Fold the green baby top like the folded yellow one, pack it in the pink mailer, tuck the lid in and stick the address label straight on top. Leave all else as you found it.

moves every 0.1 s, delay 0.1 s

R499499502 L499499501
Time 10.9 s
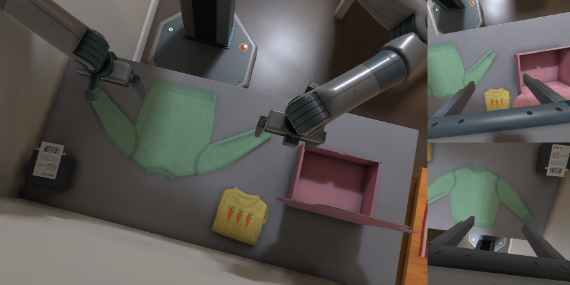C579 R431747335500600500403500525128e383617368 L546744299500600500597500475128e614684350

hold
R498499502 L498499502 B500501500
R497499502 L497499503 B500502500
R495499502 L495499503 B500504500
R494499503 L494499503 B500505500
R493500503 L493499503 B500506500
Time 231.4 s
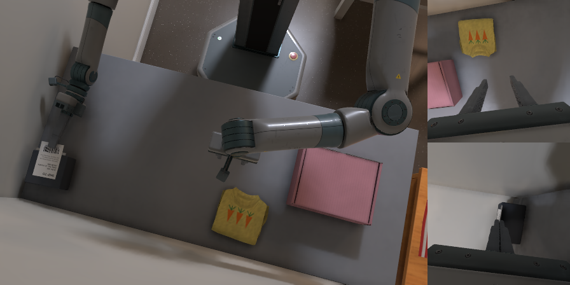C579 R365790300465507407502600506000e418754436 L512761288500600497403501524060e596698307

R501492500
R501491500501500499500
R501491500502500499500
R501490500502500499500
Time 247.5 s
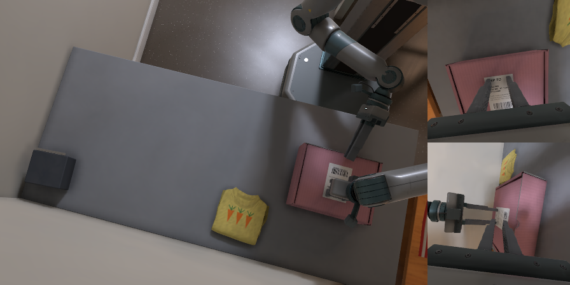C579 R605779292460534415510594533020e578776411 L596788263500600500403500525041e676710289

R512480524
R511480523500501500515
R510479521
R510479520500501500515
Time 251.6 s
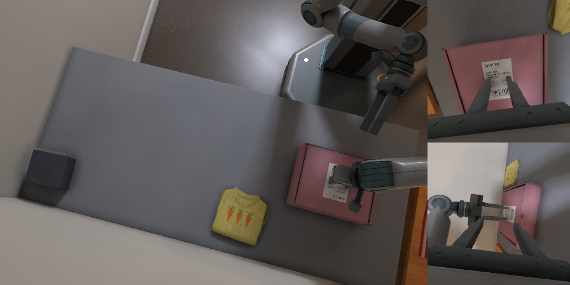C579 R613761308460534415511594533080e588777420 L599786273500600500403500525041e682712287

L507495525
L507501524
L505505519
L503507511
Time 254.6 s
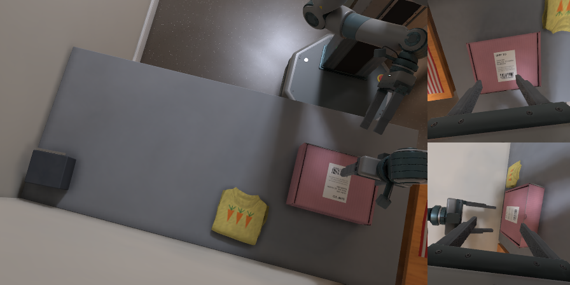C579 R613757309460534415510594533122e590777418 L608763274500600500403500525100e692703281

R501494501500500500506 L526474485500500500509e523482490
R500494501 L530475484
R500494501 L532476483500500500510
R500495501 L535478483
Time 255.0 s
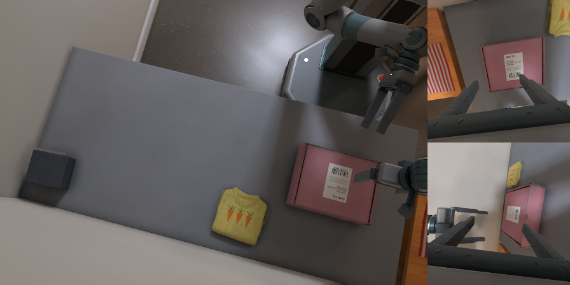C579 R614755309460534415510594533128e591777417 L616755269499600500403500525119e700697278

L537480482500500500509
L539483482
L539486482
L529490487
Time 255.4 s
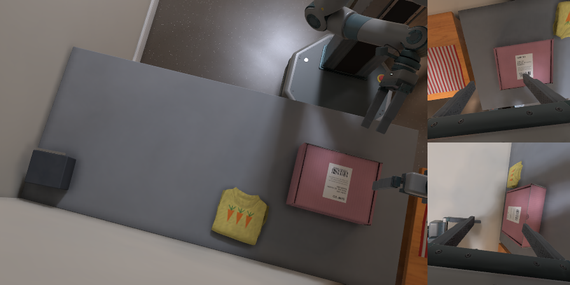C579 R614754309460534415510594533128e591778417 L629749262499600500403499525128e711693276

hold
hold
L500499501500500499500
hold
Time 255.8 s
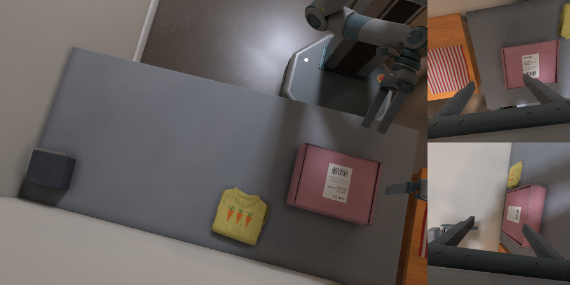C579 R614754309460534415510594533128e591778417 L634747260499600500403499525128e717692275

hold
hold
hold
hold
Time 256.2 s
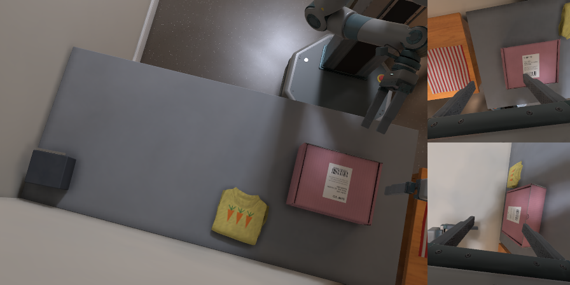C579 R614754309460534415510594533128e591778417 L634747260500600500403500525128e717691275

hold
hold
hold
hold
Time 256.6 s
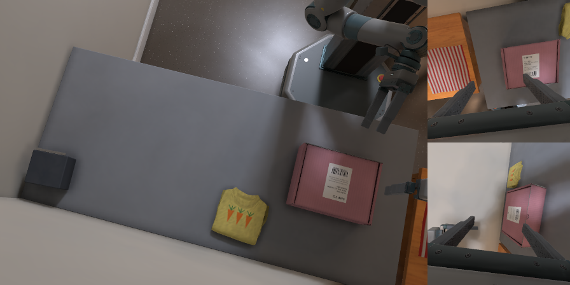C579 R614754309460534415510594533128e591778417 L634747260500600500403500525128e717691275

hold
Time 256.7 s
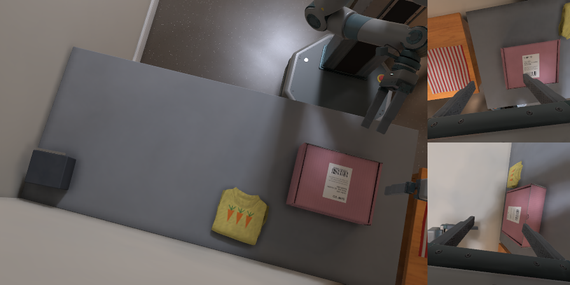C579 R614754309460534415510594533128e591778417 L634747260500600500403500525128e717691275

hold
hold
hold
hold
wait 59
done
